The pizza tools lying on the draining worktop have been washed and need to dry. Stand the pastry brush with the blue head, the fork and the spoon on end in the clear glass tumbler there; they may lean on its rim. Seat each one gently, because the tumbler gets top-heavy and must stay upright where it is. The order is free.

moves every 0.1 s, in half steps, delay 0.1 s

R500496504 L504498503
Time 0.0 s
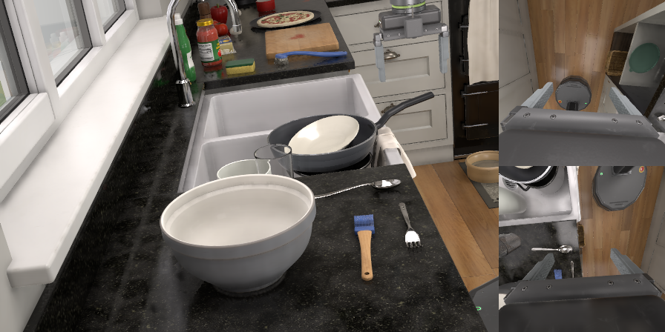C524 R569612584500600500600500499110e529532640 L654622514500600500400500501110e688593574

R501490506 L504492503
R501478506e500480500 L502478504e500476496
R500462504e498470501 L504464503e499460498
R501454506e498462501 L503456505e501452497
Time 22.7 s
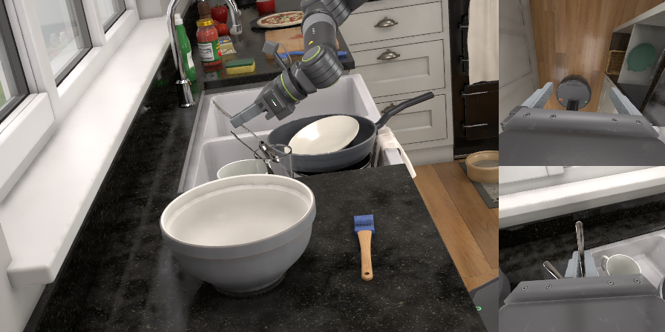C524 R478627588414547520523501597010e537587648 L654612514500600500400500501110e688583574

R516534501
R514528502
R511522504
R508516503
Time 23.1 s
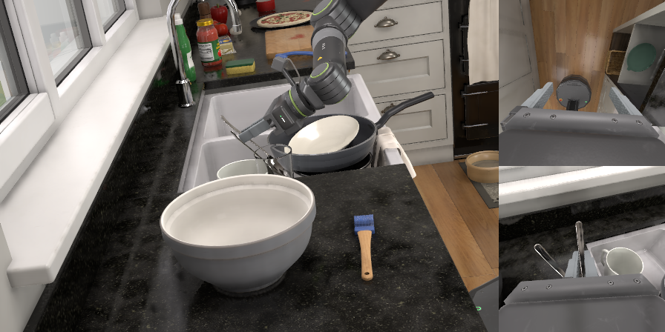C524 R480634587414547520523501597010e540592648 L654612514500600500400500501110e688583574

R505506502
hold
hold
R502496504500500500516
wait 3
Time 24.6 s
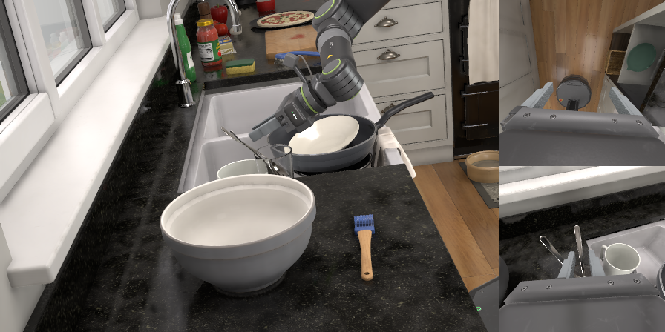C524 R489630585415549519524504597026e541593648 L654612514500600500400500501110e688583574

R575486440451520473507
R570500426443524468500
R563512421441528467506
R560518418443532466500
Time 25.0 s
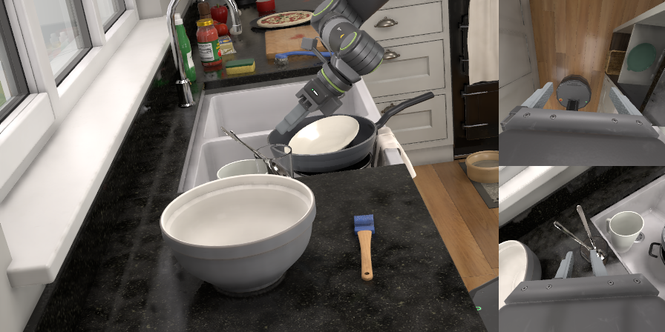C524 R503628574427567510538528588033e540592642 L654612514500600500400500501110e688583574

R556520420445534463507
R552524422447534462500
R550526421449536461504
R548526422452540459500
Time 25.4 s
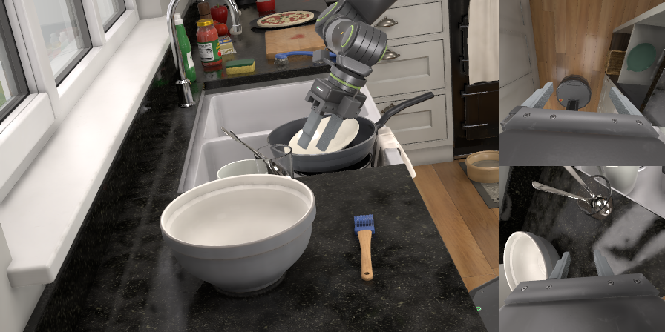C524 R515633555449586494568544558046e542593632 L654612514500600500400500501110e688583574

R546526423456540457500
R543526426460540455500
R537524432463538458500
R532522443469534462500
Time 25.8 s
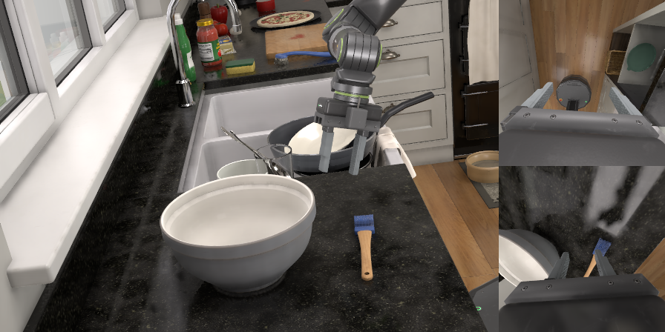C524 R526640536478594474595527515050e546596623 L654612514500600500400500501110e688583574

R528518454476530465503
R522514469482522473500
R517510480486516480500
R509504491492510488500
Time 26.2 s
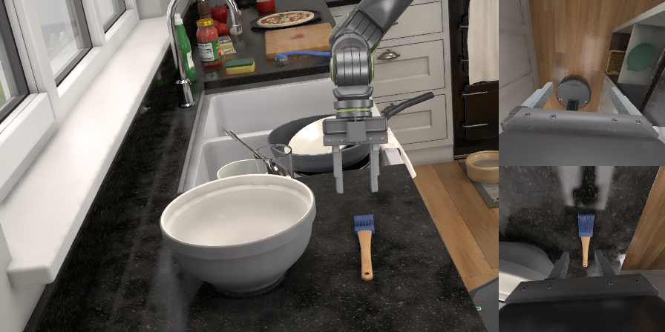C524 R531644527492592462600505493050e547597620 L654612514500600500400500501110e688583574

hold
hold
hold
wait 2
R501514497
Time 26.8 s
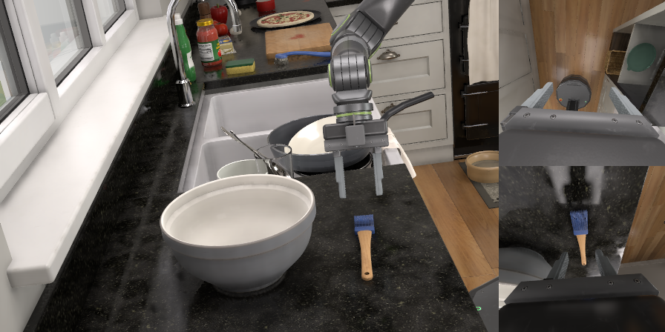C524 R532645525496591459599500489053e548598620 L654612514500600500400500501110e688583574

R500534491
R502546486
R502550486
R501548488
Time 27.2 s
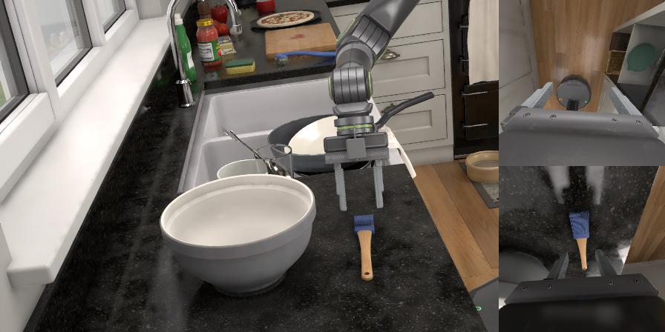C524 R532654522496591459599500489053e553601616 L654612514500600500400500501110e688583574

R501542493
R501530497
R502520499
R503508501
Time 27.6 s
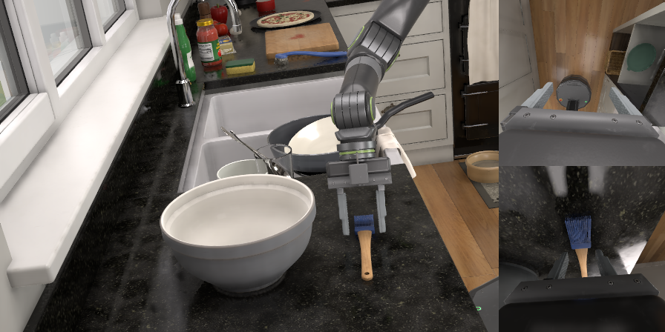C524 R532662520496591459599500489053e556603613 L654612514500600500400500501110e688583574

hold
R502498504
R502498504500500500460
R502498504500500500460
R502498504500500500460
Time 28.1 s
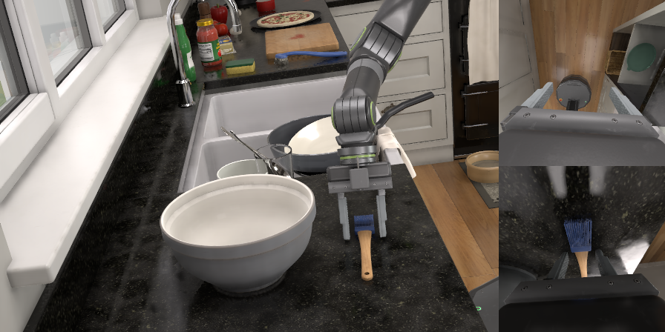C524 R532663520496591459599500489053e556604613 L654612514500600500400500501110e688583574

hold
R501498502500500500460
R503498501
hold
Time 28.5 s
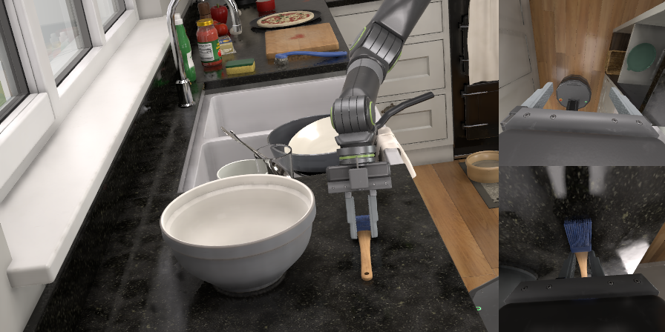C524 R531663520496591459599500489024e556603613 L654612514500600500400500501110e688583574

hold
R504478503502498504500
R502458508503496505500
R500440522506488512500
R500430540513480521500
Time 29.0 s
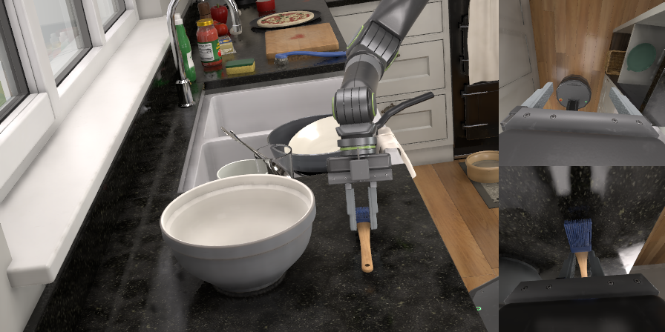C524 R531658521494592461600503492024e555603614 L654612514500600500400500501110e688583574

R495422561519474529500
R490416577525468532500
R483414587531464534500
R475412593533460535500
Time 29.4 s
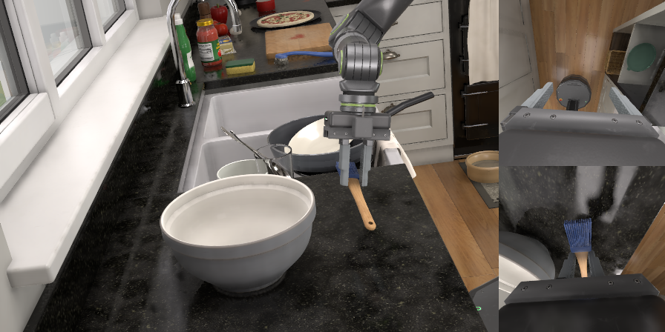C524 R529638538478594475594527520024e545595625 L654612514500600500400500501110e688583574

R466414596538460535500
R459414597542460535500
R449416595545458536500
R439418592548458534500
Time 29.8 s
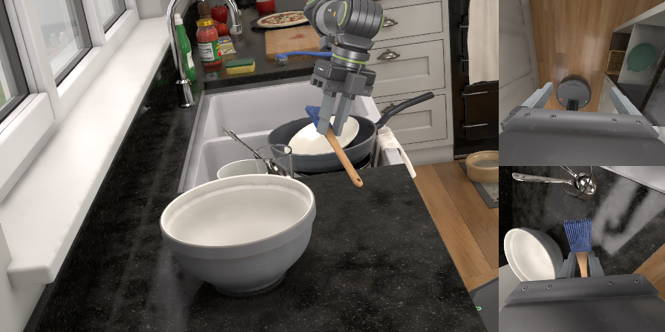C524 R519620558457590492572539557024e533579635 L654612514500600500400500501110e688583574

R428422588553460534500
R421426583557460532500
R416436574557464529500
R418448564554468527500
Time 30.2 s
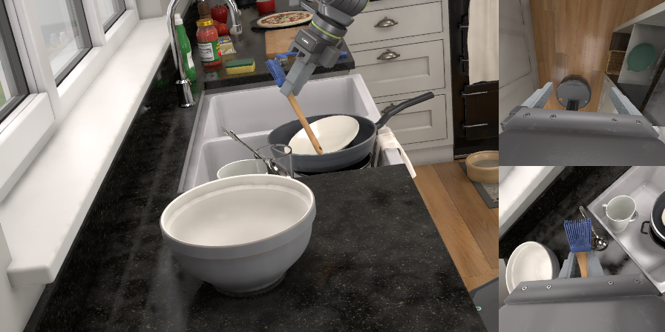C524 R502605575436576511542522588024e527560642 L654612514500600500400500501110e688583574

R428466552548472523500
R440482541541478519500
R455500532532484515500
R473514522525488510500
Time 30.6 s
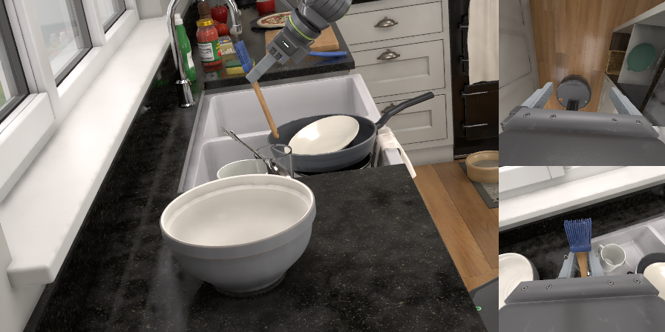C524 R488601584423561521524497597024e527557645 L654612514500600500400500501110e688583574

R489510514514494506500
R501500506504498503500
hold
hold
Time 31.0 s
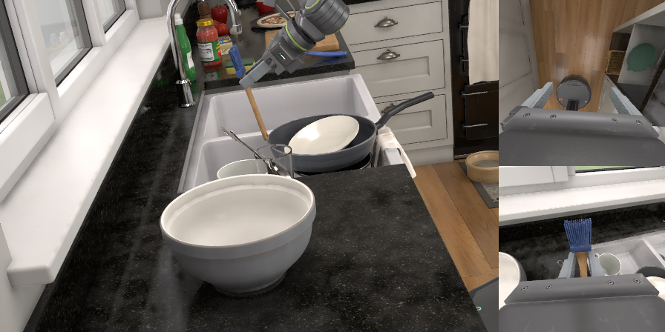C524 R486603585421557522521491597024e527561646 L654612514500600500400500501110e688583574

hold
hold
R501512506498500501508
R502528508
R502538508500500500500
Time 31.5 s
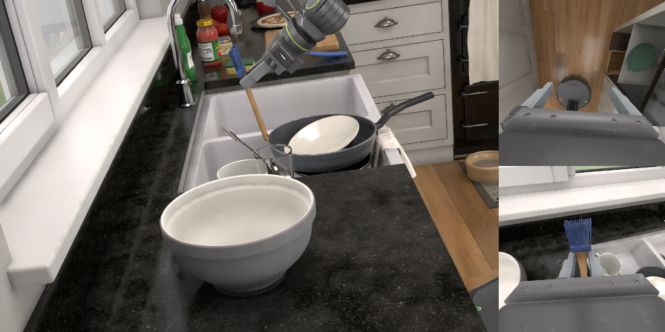C524 R486605585421557522521492597024e528564647 L654612514500600500400500501110e688583574

R502544508
R504548507
R506550508
R506546508
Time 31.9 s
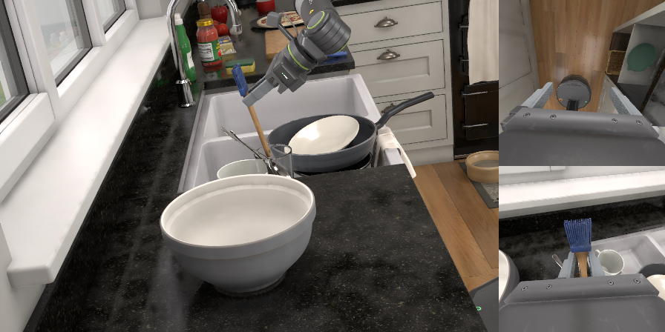C524 R486615586421557522521492597025e531572647 L654612514500600500400500501110e688583574

R504542507
R503536505
R504528504
R504520504
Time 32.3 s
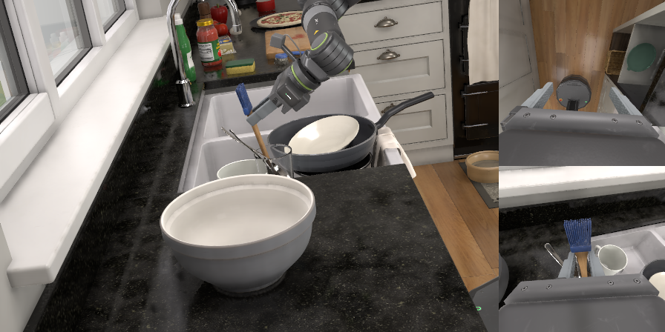C524 R486625587421557522521492597025e535583648 L654612514500600500400500501110e688583574

R503514505
hold
R502500504
hold
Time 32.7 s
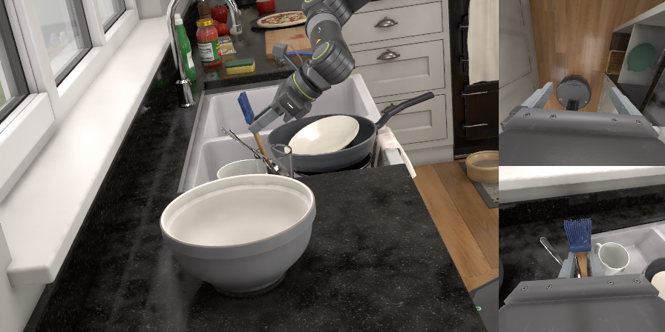C524 R486629588421557522521492597025e536585648 L654612514500600500400500501110e688583574

hold
R504496503500500500540
R504496503500500500540
R501496502500500500540
R501496502500500500540
R504496503500500500540
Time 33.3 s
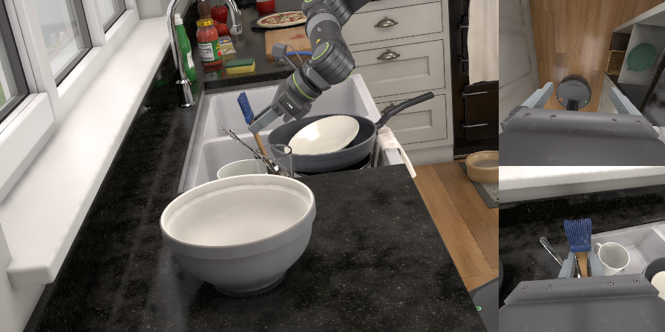C524 R486629587421557522521492597027e536585648 L654612514500600500400500501110e688583574

R504496503500500500540
R502498504498500501529
hold
hold
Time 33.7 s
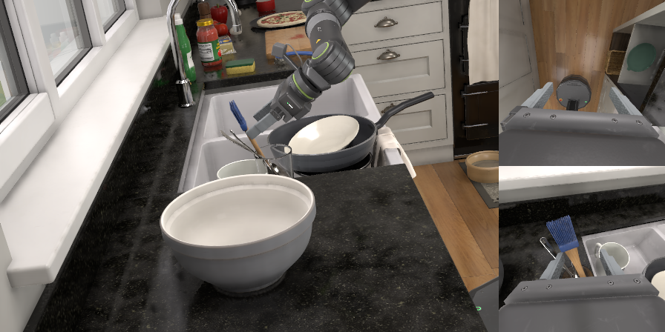C524 R486629588421557522521492597076e536585648 L654612514500600500400500501110e688583574

hold
hold
hold
R515488499
R529478494
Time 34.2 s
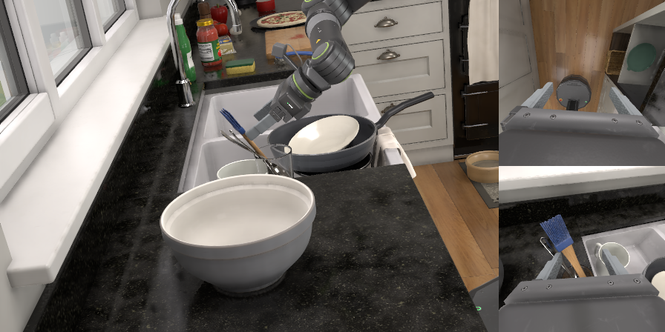C524 R487628587421557522521492597078e536585648 L654612514500600500400500501110e688583574

R538474492
R545476491
R545482491
R537490493
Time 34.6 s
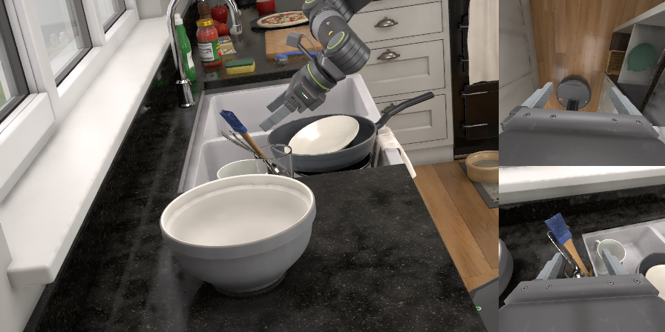C524 R496623585421557522521492597078e537587647 L654612514500600500400500501110e688583574

R521496496
R507496501
hold
R502498504
hold
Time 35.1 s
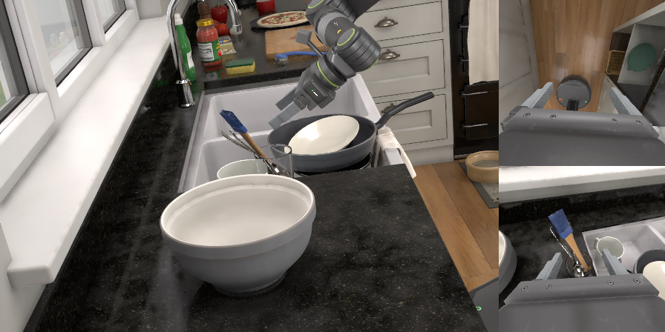C524 R499623584421557522521492597078e538588646 L654612514500600500400500501110e688583574

hold
R516482501500494496500
R533466499499490489500
R544452498497486486500
R548446498497484481500
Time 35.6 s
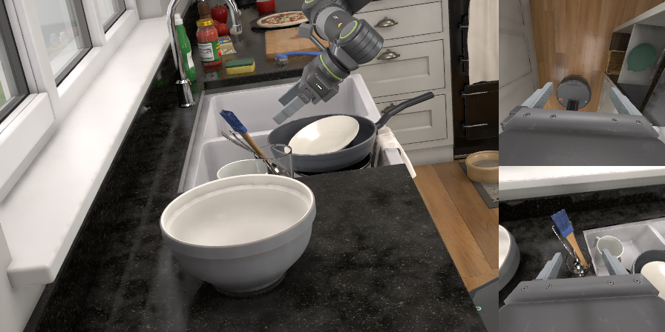C524 R502620584422560519517492598078e535584647 L654612514500600500400500501110e688583574

R545450500498486483500
R537462502498488487500
R522478500498494492500
R508492503500498496500
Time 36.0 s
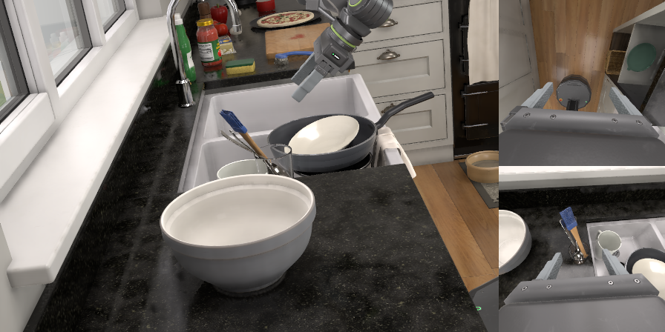C524 R512609583429570509504492600078e528564648 L654612514500600500400500501110e688583574

hold
hold
R502496504
hold
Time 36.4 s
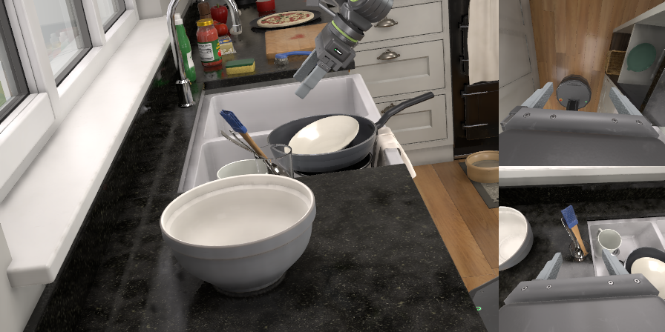C524 R512609583430571509504492600078e528563648 L654612514500600500400500501110e688583574

hold
R502496504
hold
hold
hold
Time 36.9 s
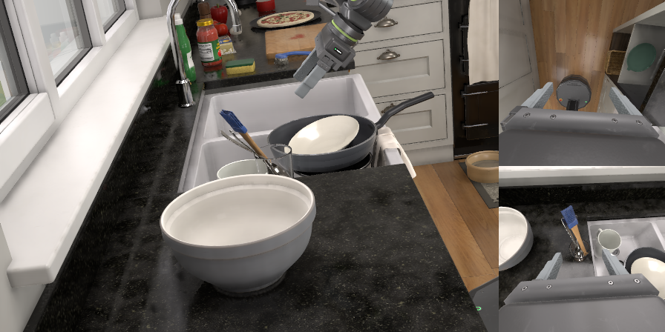C524 R512609583430571509504492600078e528562648 L654612514500600500400500501110e688583574

hold
hold
hold
hold
